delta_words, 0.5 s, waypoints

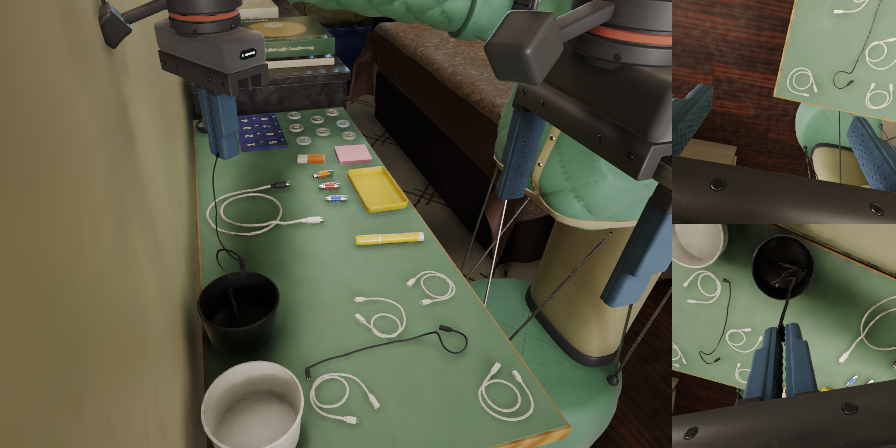R -118 227 451, 0 100 0, -76 0 65, 5. L 160 191 258, 0 100 0, -26 0 97, 110. Camera 514, 1 59 81, 100 -1 0

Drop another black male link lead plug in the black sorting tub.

R right 13 down 197 near 14 tipaway 0 close 5 L right 0 tipaway 0
